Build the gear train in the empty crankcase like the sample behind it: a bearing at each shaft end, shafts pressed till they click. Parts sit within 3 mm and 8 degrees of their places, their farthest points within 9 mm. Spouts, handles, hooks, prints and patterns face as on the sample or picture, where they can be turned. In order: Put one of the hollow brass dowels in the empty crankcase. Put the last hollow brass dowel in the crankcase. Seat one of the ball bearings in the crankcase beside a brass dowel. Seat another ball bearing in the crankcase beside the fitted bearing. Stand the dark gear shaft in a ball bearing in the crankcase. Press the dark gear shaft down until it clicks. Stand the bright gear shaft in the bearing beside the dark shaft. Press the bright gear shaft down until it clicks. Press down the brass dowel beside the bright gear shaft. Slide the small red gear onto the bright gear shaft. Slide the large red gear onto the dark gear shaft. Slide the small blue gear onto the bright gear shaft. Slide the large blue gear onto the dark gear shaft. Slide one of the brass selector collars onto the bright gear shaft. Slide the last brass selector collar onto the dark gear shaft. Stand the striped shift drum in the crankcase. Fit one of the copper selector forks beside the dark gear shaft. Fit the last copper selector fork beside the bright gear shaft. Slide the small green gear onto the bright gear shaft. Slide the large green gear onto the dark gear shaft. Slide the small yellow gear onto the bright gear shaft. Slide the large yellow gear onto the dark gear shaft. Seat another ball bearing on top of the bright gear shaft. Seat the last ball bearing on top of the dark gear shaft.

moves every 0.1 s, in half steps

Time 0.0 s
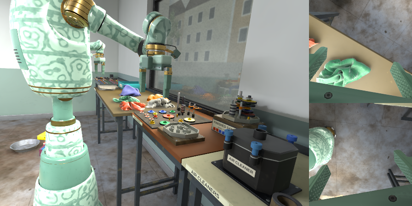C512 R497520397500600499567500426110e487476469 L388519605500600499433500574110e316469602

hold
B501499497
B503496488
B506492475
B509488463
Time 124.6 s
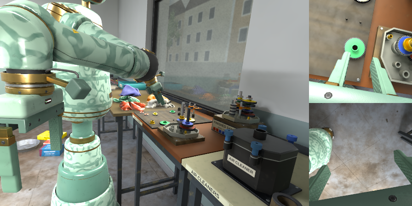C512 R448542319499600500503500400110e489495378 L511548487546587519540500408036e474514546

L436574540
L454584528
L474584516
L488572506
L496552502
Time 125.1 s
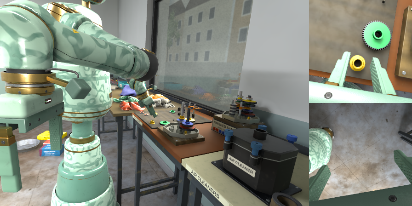C512 R448542319499600500503500400110e489495378 L501570493545587520540500408036e463521554

L498528500
L500510500
hold
hold
hold
L500504500
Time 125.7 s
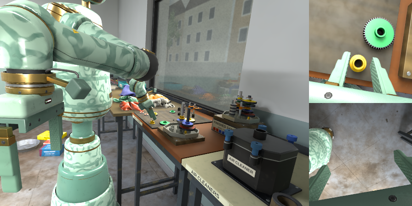C512 R448542319499600500503500400110e489495378 L501572493545587520540500408036e462522554

L500510500
L500518500
L500520500
L498516500
L498508502
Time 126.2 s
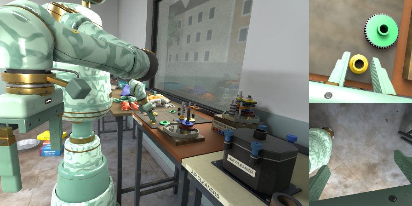C512 R448542319499600500503500400110e489495378 L501577493545587520540500408036e462522553

hold
L500500500
L500500500500500500464
hold
hold
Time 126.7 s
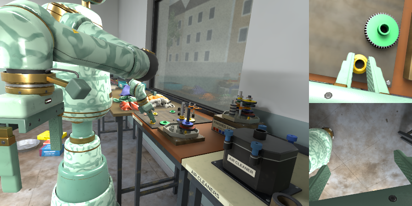C512 R448542319499600500503500400110e489495378 L501577493545587520540500408022e462522553

hold
L500496500
L500484500
L502466498
L508442488
L518422474
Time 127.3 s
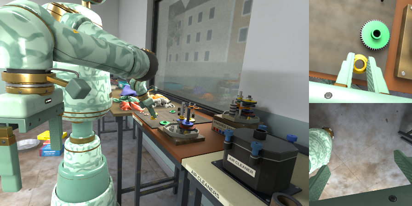C512 R448542319499600500503500400110e489495378 L502570492545587520540500408022e463521553

L532414460
L542414450
L552420444e556466436
L558426440e570440440
L564430440e568432440
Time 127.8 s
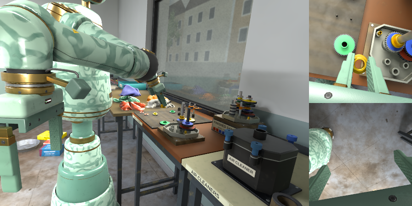C512 R448542319499600500503500400110e489495379 L516546477545587521540501408022e477513538

L566434440e558428440
L570438440e544436436
L572442440
L576448439
L576460441498500498500
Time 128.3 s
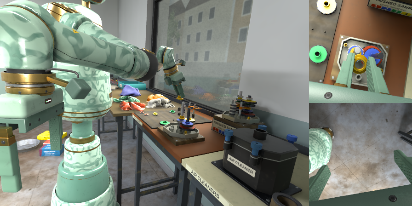C512 R448542319499600500503500400110e489495379 L536531461544587521541501409022e488497519

L564498450
L548536462
L528546480
L510540494
L500524502
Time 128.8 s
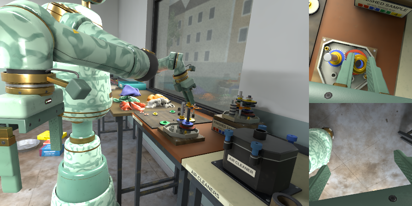C512 R448542319499600500503500400110e489495379 L545539454545587520541500409022e487495507

hold
hold
hold
L500504502
L500508502
L500512502
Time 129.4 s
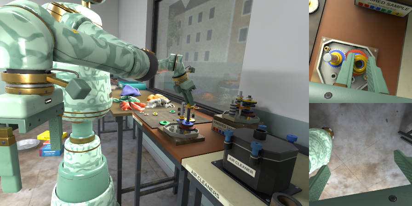C512 R448542319499600500503500400110e489495378 L545540454545587520541500409022e487496508

L500514500
L500518500
L498522500
L498528500
L498534500
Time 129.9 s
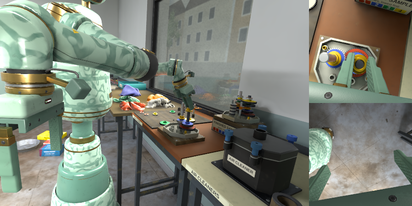C512 R448542319499600500503500400110e489495378 L545546454545587520541500409022e486498507

L498538500
L500540500
L500542500
L498540500
L498528502
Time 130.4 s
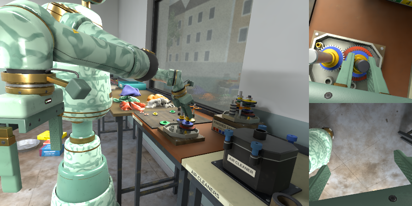C512 R448542319499600500503500400110e489495378 L545557454545587520541500409022e483502505

L498514502
L500506500
hold
hold
hold
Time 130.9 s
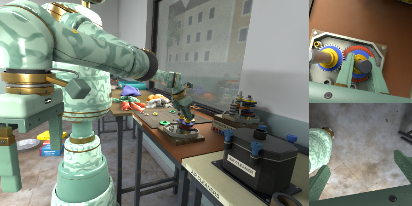C512 R448542319499600500503500400110e489495379 L545559454545587520540500409022e483502505

L498502502500500500510
L498502502500500500508
hold
L500500500
L500492500
L500476500
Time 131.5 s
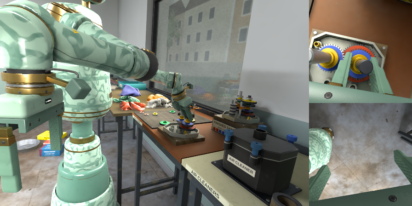C512 R448542319499600500503500400110e489495378 L545559454545587520540500408030e483502505

L500454500
L498430500
L498408500
L498396502
L502398514e520460516
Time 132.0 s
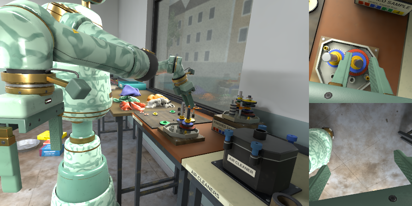C512 R448542319499600500503500400110e489495378 L545542454545587520540500408030e487497508

L504408536
L506438566
L509480590
L511512604
L511526606
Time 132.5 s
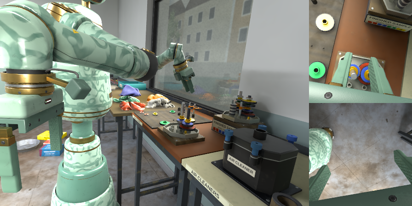C512 R448542319499600500503500400110e489495378 L547527473545587520540500408030e489494525

L511530604
L511532604
L511532604500500500513
L511532604
L511530604
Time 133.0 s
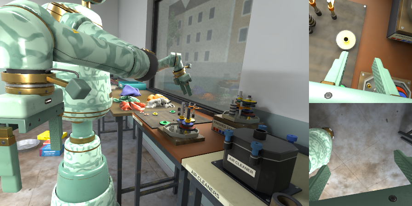C512 R448542319499600500503500400110e489495378 L550536501545587520540500408043e483499548

L509530602
L509530602
L511530602
L511532602
L511532602
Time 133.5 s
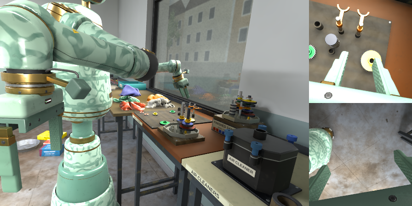C512 R448542319499600500503500400110e489495378 L553543526545587520540500408043e473500565

L509538596
L507546582
L506546556
L502538526
L500526506
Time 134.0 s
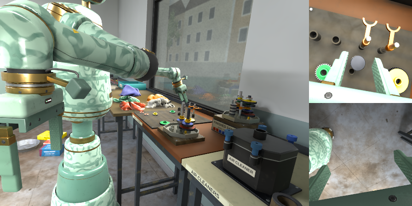C512 R448542319499600500503500400110e489495378 L555556547545587520540500408043e467502571

hold
hold
hold
hold
L500506498
L500514498
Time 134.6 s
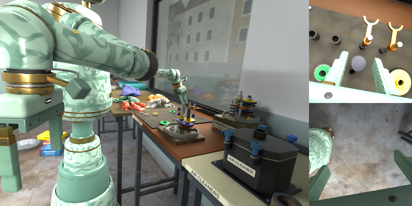C512 R448542319499600500503500400110e489495379 L556558547545587520540500408043e467502570

L500524500
L500530500
L498532500
L498528500
L498524500
